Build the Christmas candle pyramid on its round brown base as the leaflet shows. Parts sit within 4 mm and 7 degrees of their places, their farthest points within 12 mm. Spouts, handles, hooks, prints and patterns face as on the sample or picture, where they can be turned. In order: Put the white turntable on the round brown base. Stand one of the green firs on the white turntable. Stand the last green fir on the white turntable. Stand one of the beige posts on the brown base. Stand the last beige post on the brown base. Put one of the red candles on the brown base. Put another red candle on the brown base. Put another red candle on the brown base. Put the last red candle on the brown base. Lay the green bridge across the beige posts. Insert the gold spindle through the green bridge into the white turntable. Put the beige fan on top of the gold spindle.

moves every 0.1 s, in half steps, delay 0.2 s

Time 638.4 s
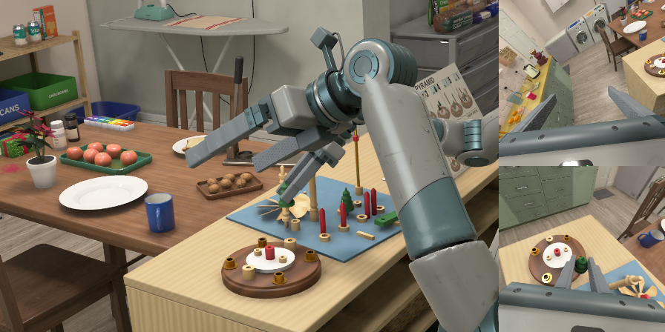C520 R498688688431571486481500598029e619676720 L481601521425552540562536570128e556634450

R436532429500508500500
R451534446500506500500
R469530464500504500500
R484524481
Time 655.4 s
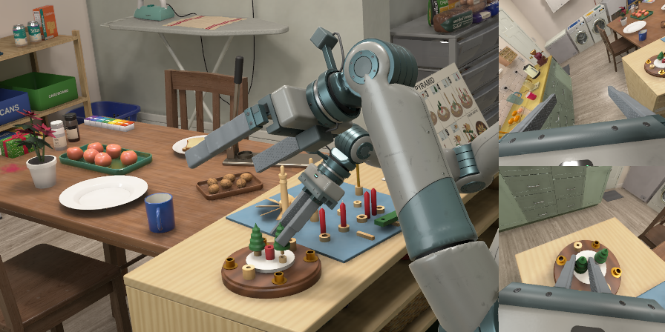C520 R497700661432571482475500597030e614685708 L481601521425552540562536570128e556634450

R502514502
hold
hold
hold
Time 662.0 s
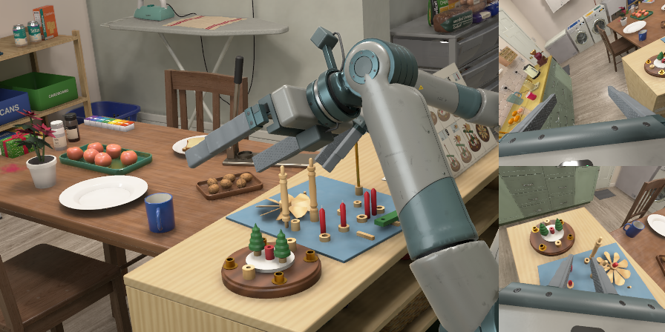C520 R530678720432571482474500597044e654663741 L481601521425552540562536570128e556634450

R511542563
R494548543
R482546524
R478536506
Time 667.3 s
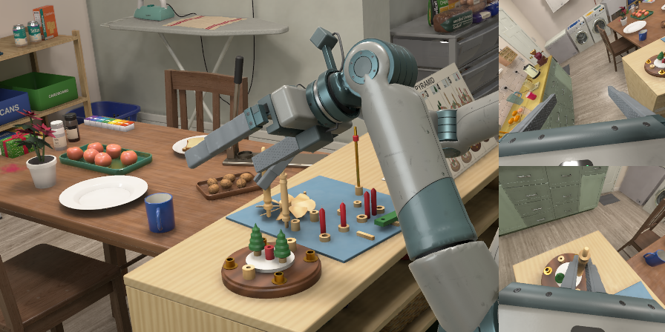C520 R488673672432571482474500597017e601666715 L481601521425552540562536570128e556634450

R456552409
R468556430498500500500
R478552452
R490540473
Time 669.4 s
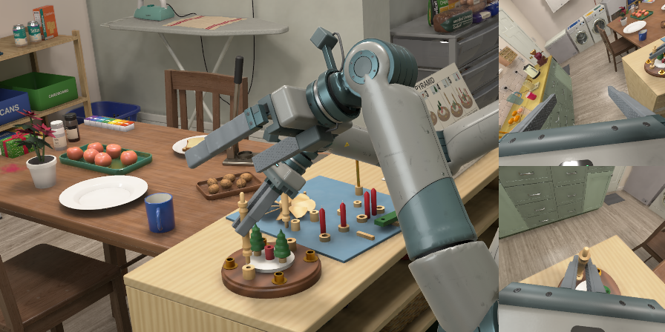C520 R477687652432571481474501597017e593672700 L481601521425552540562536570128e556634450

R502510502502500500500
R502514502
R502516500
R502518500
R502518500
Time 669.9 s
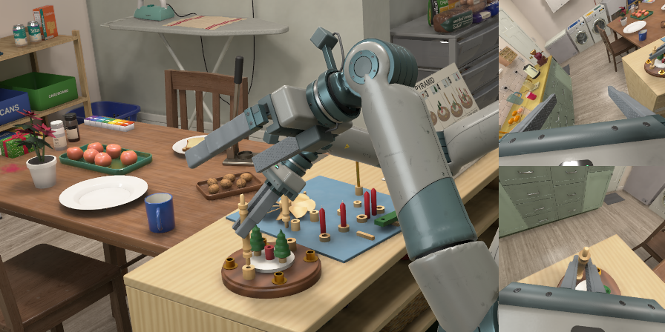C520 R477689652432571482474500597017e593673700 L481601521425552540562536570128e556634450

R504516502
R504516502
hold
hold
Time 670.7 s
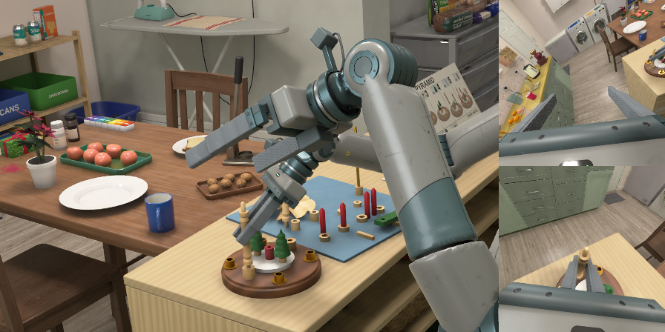C520 R477693652432571482474500597017e595675700 L481601521425552540562536570128e556634450

R502516500
R502520500
R502520502
hold
hold
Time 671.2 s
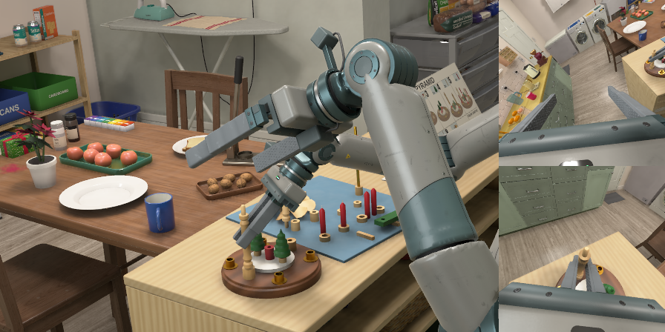C520 R477695652432571482474500597017e595675699 L481601521425552540562536570128e556634450

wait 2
R502504502
R502500502500500500521
R502498502
R502496500
R504494500
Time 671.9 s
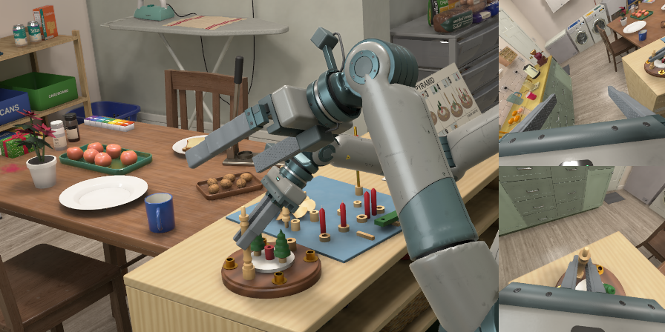C520 R477696652432571482474500597029e595675699 L481601521425552540562536570128e556634450

hold
hold
hold
hold
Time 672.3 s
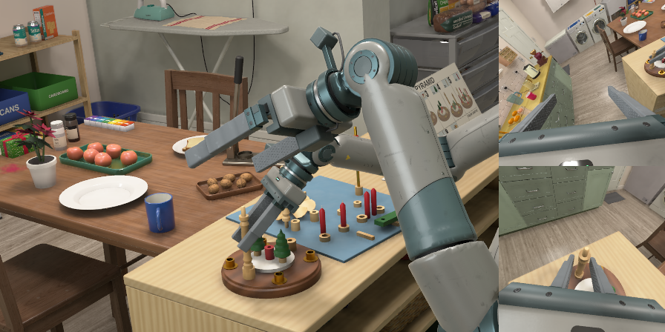C520 R477695652432571482474500597038e595675699 L481601521425552540562536570128e556634450

R506492501
R514486503
R529470508
R543458514
R556444525
R566442541e530490544
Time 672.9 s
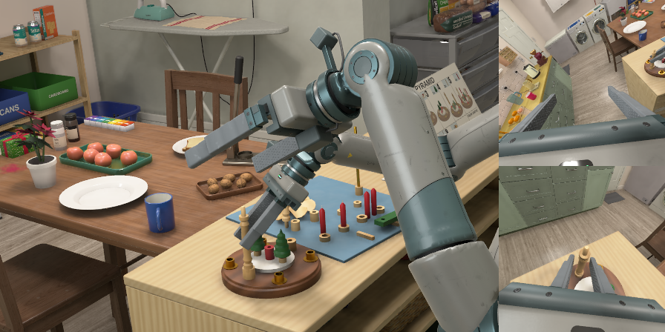C520 R480693652432571482474500597038e597675702 L481601521425552540562536570128e556634450

R565448561e539488553
R561460583e549488562
R555472604e560484569
R552480616498498500503e568484571
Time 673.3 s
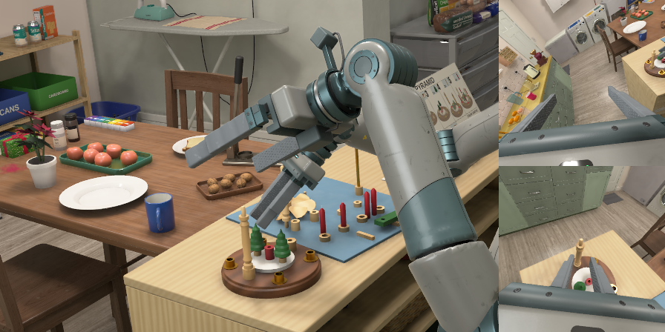C520 R490683660432571482474499597038e604673711 L481601521425552540562536570128e556634450

R550484622
R551488624500500500500
R551488624
R549488624
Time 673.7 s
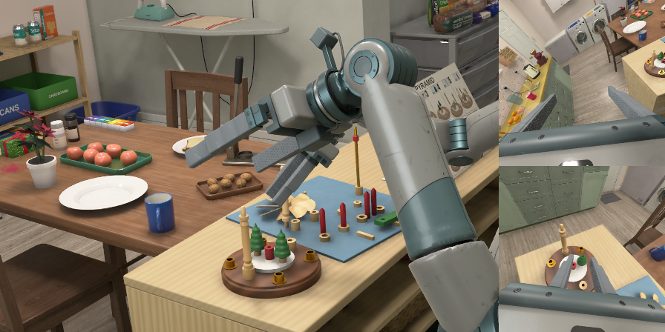C520 R499680680432571481474500596041e617670724 L481601521425552540562536570128e556634450

R549488626
R549492624
R548502622
R544516615
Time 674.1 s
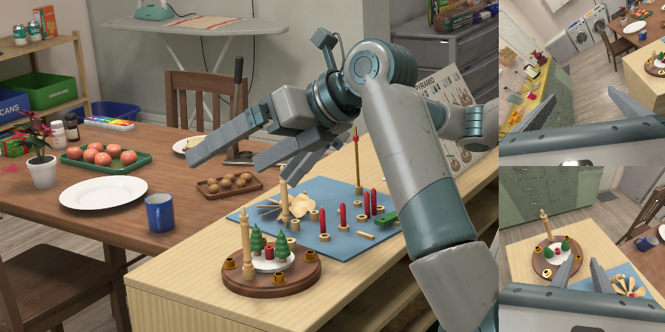C520 R506679699432571482474500597041e627667731 L481601521425552540562536570128e556634450

R530532596
R514542575
R496548547
R482546524
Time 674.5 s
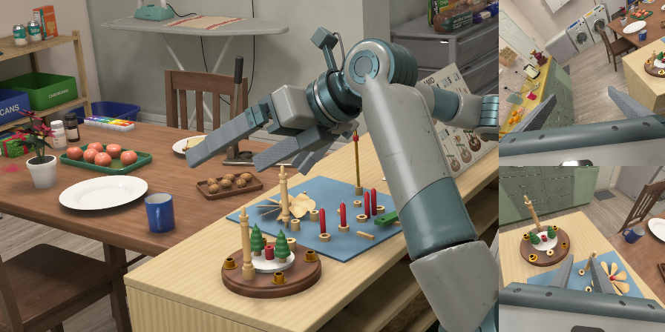C520 R514682721432571482474500597041e640664738 L481601521425552540562536570128e556634450

R480534506
R484522499
R492510499
hold
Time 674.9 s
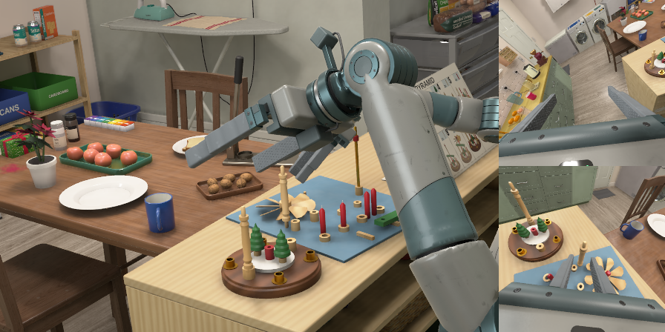C520 R511689725432571481474500596041e638666736 L481601521425552540562536570128e556634450

hold
hold
R496504498
R490512495
R477524492
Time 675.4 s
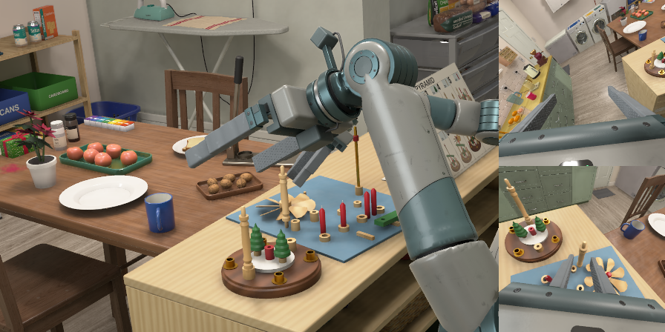C520 R510690725432571482474500597041e638667735 L481601521425552540562536570128e556634450

R469534489
R463538489
R465538491
R473528492
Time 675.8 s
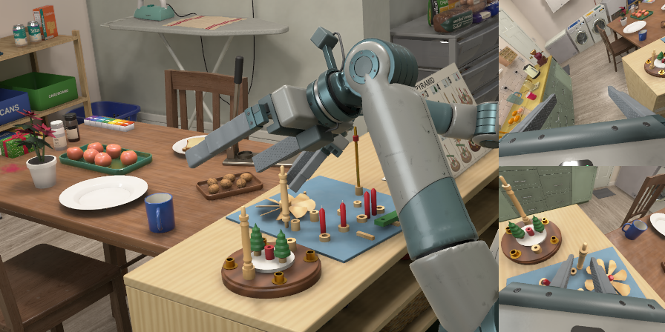C520 R506695723432571482474500597041e633669733 L481601521425552540562536570128e556634450

R482520496
hold
R498504500
hold
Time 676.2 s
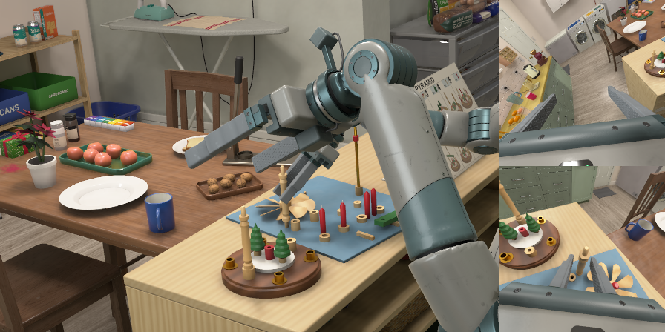C520 R501700722432571482474500597041e630670730 L481601521425552540562536570128e556634450

hold
hold
R502498500500500500460
hold
hold
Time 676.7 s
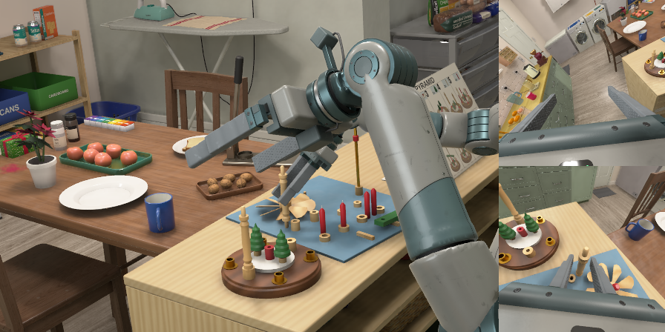C520 R500701722432571482474500597041e630670730 L481601521425552540562536570128e556634450

hold
R504496502
R504490502
R504482500
R502466498
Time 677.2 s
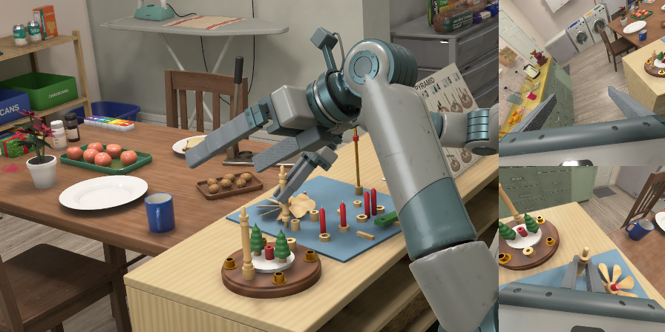C520 R500700722432571482474500597017e630670730 L481601521425552540562536570128e556634450

R503452494
R504444480
R505446461
R504456431
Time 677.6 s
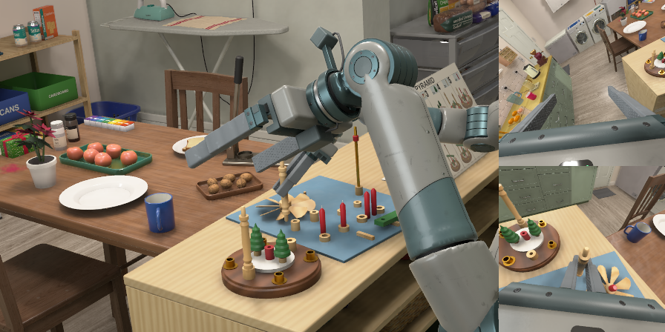C520 R501693721432571482474500597017e629668732 L481601521425552540562536570128e556634450

R504466407
R504474385498500502500e474522472
R504476375e469526466
R506480377e465526463
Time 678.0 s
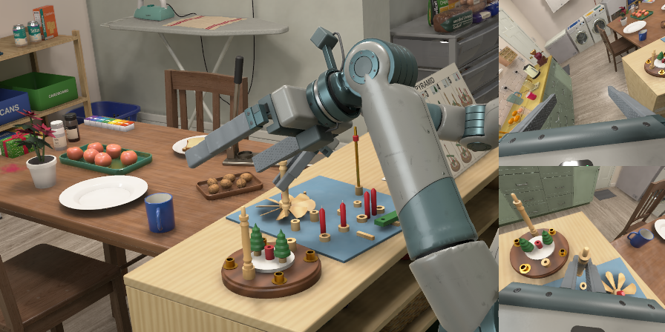C520 R501687709432571482474499597017e627668731 L481601521425552540562536570128e556634450

R505484389
R505496413
R505506437
R505514463
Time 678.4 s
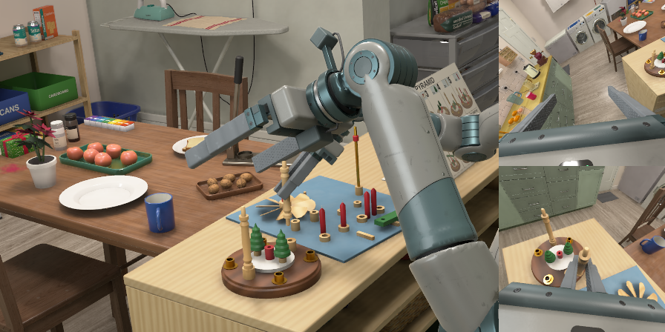C520 R501685686431570482475500597017e620673724 L481601521425552540562536570128e556634450

R504516482
hold
hold
R502500500
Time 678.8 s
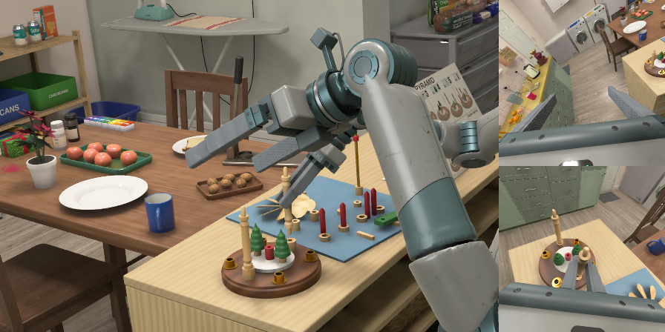C520 R501687682431570482474500597017e620675722 L481601521425552540562536570128e556634450

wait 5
R502502500
R502508500
R502514500
R502516502
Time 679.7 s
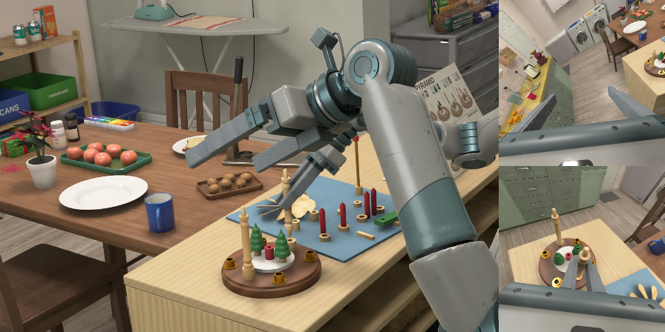C520 R501688681431570482474500597017e620675721 L481601521425552540562536570128e556634450

R502516502
R502516502
R502516502
R502518502
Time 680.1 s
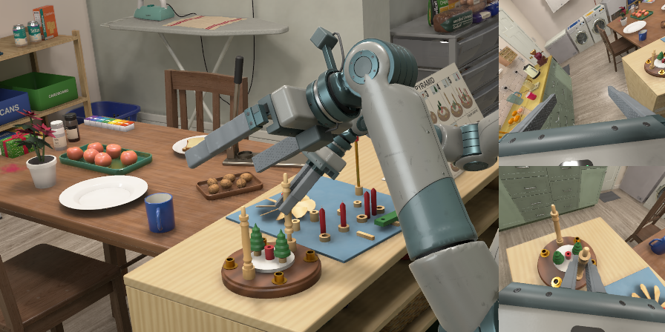C520 R501691681431570482474500597017e621677721 L481601521425552540562536570128e556634450

R502514502
R502510502502500500500
hold
hold
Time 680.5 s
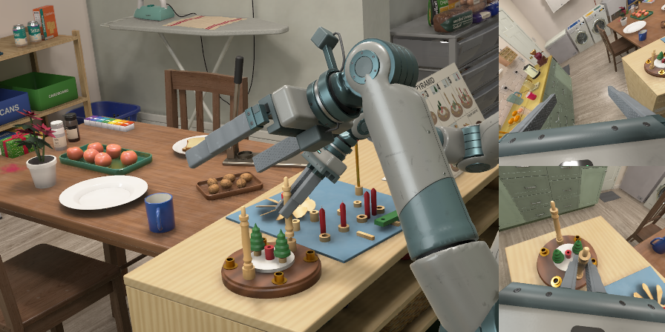C520 R501693681431570482474500597017e622678720 L481601521425552540562536570128e556634450

hold
R502508502
R502516502
R502520502
R500522502
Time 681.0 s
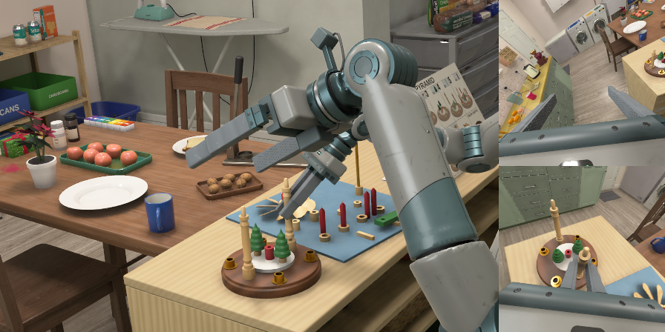C520 R501693681431570482474500597017e622678720 L481601521425552540562536570128e556634450

hold
hold
R502510502
hold
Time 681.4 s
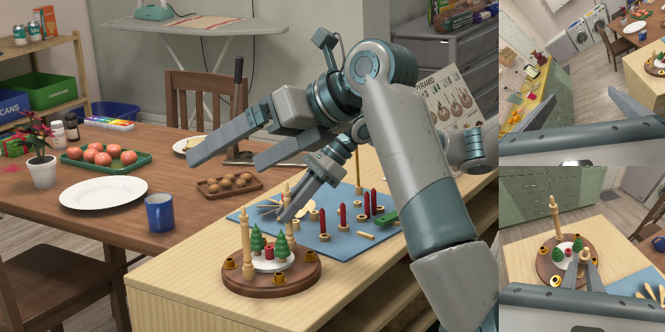C520 R501695681431570482474500597017e622678720 L481601521425552540562536570128e556634450

hold
R502504502
R502500502500500500520
R502498502
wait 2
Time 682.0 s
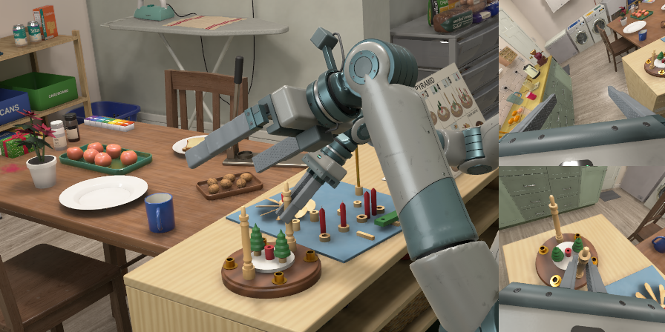C520 R501696681432571482474500597037e622678720 L481601521425552540562536570128e556634450

hold
hold
hold
hold
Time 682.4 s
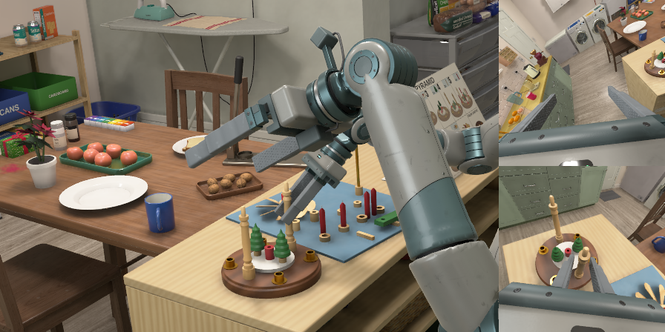C520 R501695681431571482474500597037e622678720 L481601521425552540562536570128e556634450

R506494501
R514486503
R529472508
R543458512
R558450523
R571450530
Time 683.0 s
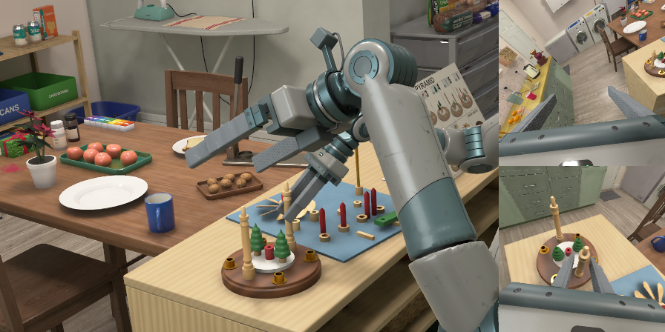C520 R504693682431570482474500597037e624677722 L481601521425552540562536570128e556634450

R580466545
R585488559
R590512573
R591526583
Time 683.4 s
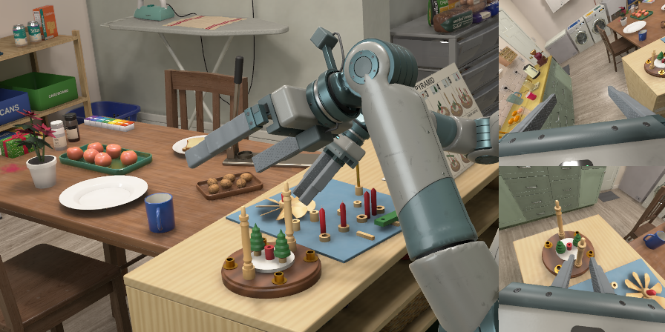C520 R516685688431570482474499597037e635674730 L481601521425552540562536570128e556634450

R591534583
R587538581
R576540572
R565544563
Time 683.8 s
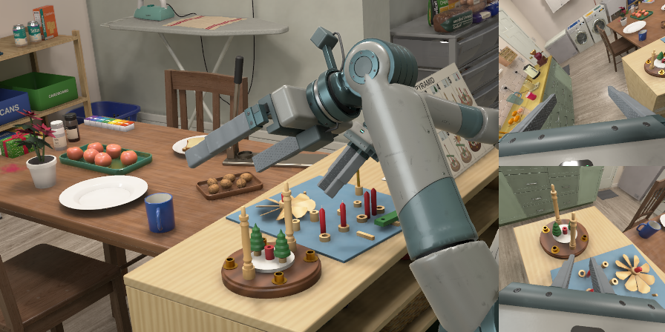C520 R531690702431570482474500597037e657671736 L481601521425552540562536570128e556634450

R552544550
R539542537
R526532524
R517524515
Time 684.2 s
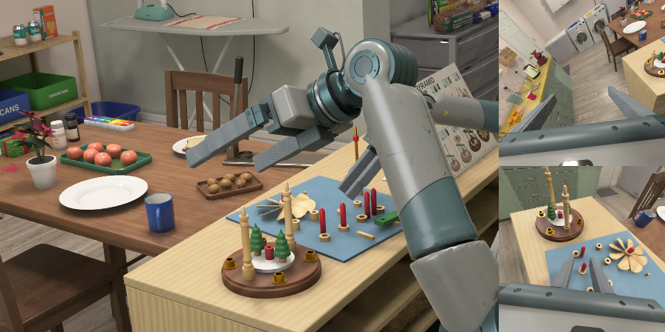C520 R542697712431570482474500597037e671668738 L481601521425552540562536570128e556634450

hold
hold
hold
hold
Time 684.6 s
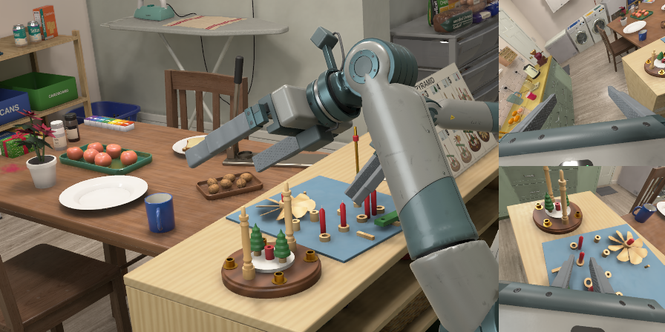C520 R545701714431570482474500597037e674668738 L481601521425552540562536570128e556634450

R496504498
R490512497
R477526494
R469534491
R465538489
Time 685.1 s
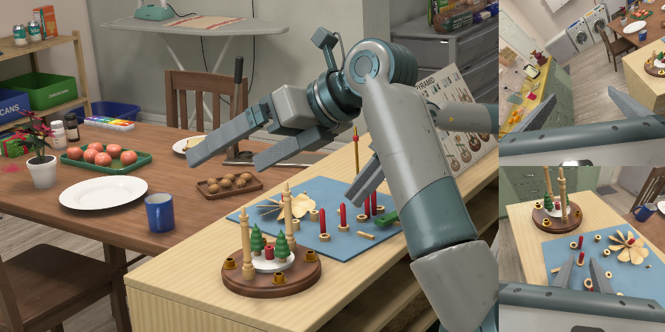C520 R543704714431571482474500597037e672670737 L481601521425552540562536570128e556634450

R467534491
R475528492
R484518495
R492508497500500500500
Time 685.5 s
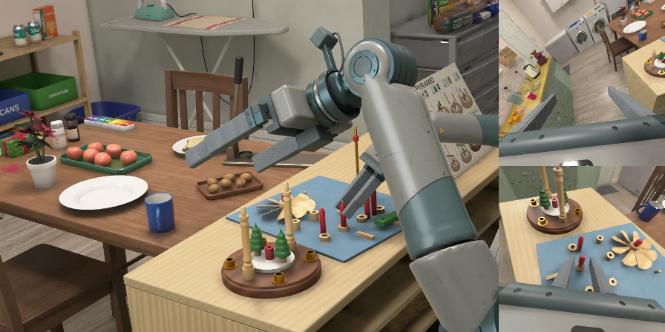C520 R537710712432571482474500597037e667675734 L481601521425552540562536570128e556634450

hold
R500500500
hold
hold
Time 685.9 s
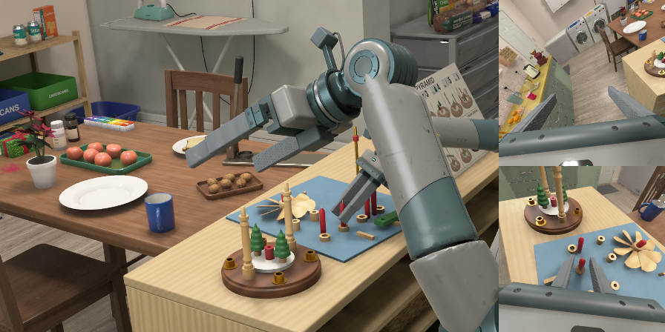C520 R535711712432571482474500597037e665676733 L481601521425552540562536570128e556634450

R502498500500500500463
hold
hold
hold
hold
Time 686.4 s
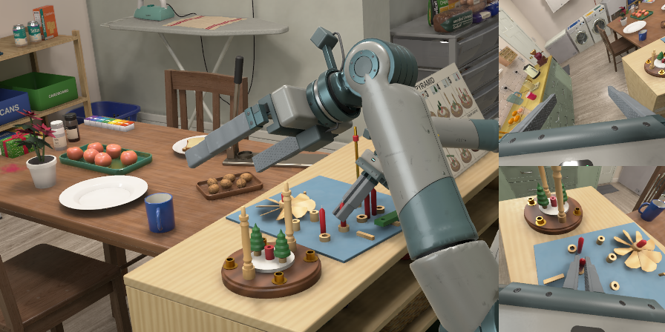C520 R535711712432571482474500597012e665676733 L481601521425552540562536570128e556634450

R502492502
R502482500
R500462500
R494442497500498500500
R483422491500496500500
R470408482500492500500
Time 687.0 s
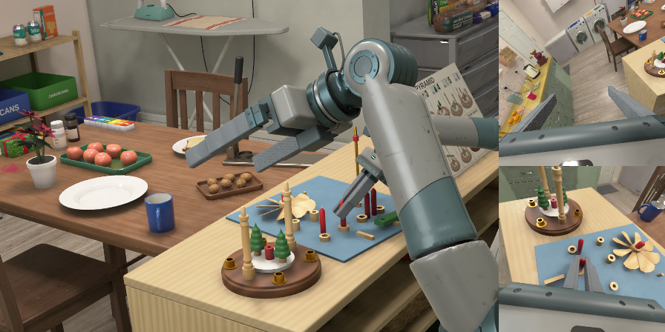C520 R535708712432571482474500597012e664674735 L481601521425552540562536570128e556634450

R460410477500490500500
R452420474500488500500
R441446471500486500500
R431470464500484500500
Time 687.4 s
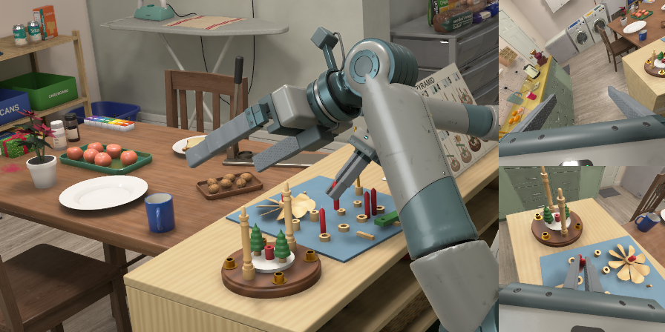C520 R529693709433571479470500595012e653669737 L481601521425552540562536570128e556634450

R416494457498480500500
R403510450500478502500
R393520445500476502500
R387524441500474502500
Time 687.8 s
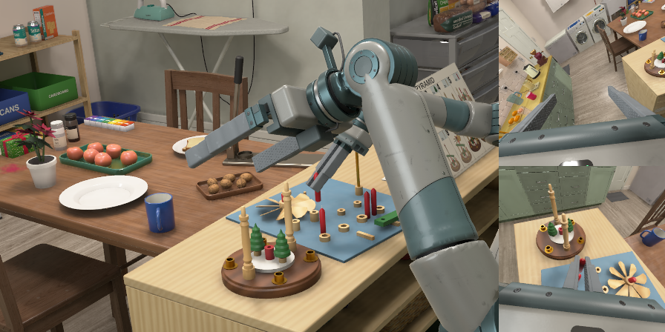C520 R516688703436571471460500592012e636669734 L481601521425552540562536570128e556634450

R391526443500476500500
R399528448500478500500
R420530460502482502500
R443532471502486502500
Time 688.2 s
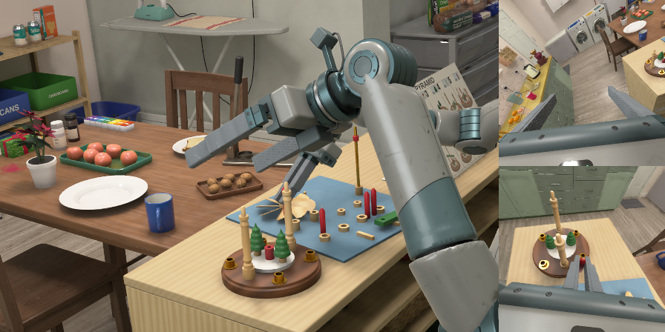C520 R497693693441571461446501584012e616668725 L481601521425552540562536570128e556634450

R469528485
R487522493
R498512498
R502506500
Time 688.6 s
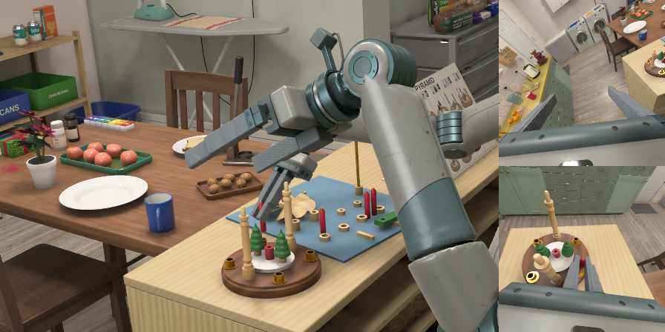C520 R487698688444571457439500580012e608667720 L481601521425552540562536570128e556634450

hold
hold
hold
hold
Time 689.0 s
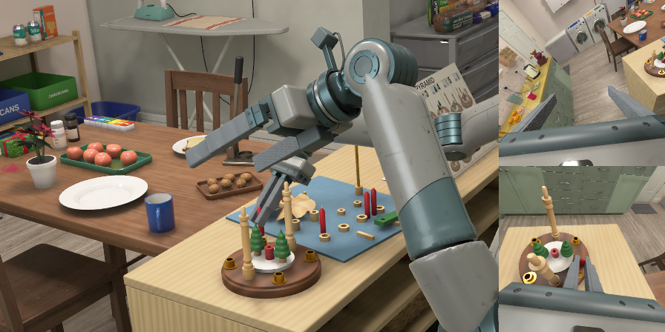C520 R486700688444571457439500580012e608668719 L481601521425552540562536570128e556634450

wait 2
R502504502
R502510502
R502516500
R502518500
R502520500
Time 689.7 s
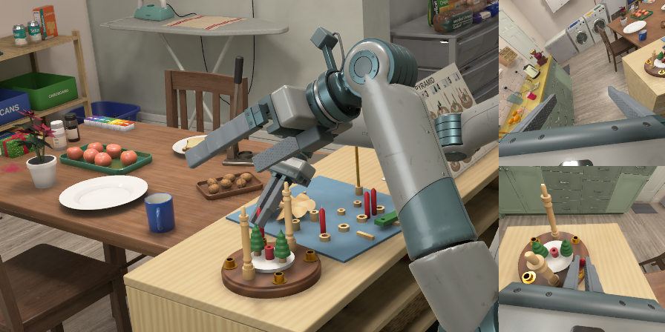C520 R486702688444571457440500580012e608669719 L481601521425552540562536570128e556634450

R502520500
R502522502
R502520502
R502514502
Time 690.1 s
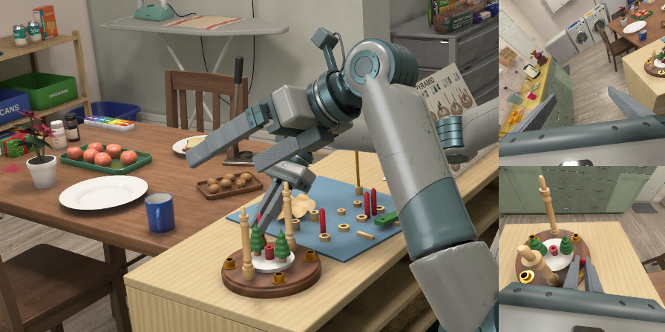C520 R486705687444571457439500580012e608670718 L481601521425552540562536570128e556634450

hold
R502504502500498500500
hold
hold
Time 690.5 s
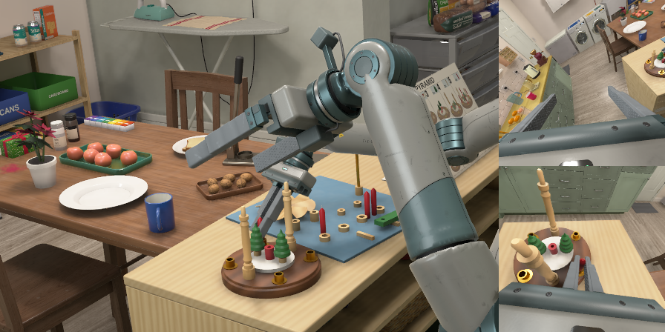C520 R486707688444571457439500580012e608671718 L481601521425552540562536570128e556634450

hold
R502502502500500500521
R502500502
hold
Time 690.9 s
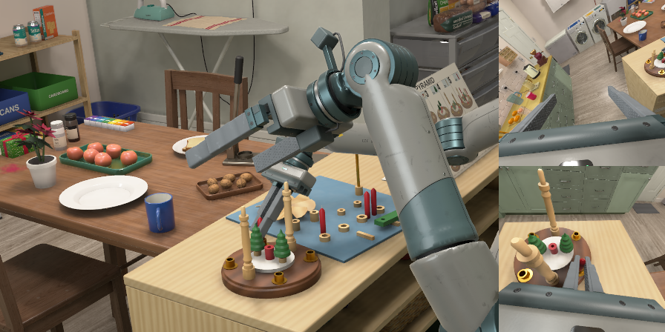C520 R486707688444571457439500579030e608670717 L481601521425552540562536570128e556634450

hold
hold
hold
R502496500
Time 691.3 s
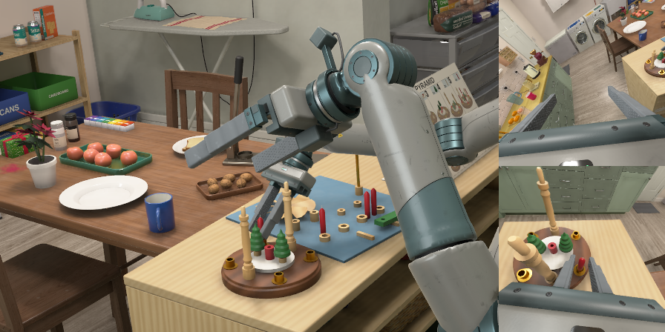C520 R486707688444571457439500579033e608670718 L481601521425552540562536570128e556634450

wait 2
R506494501
R511488507
R521476516
R534462525
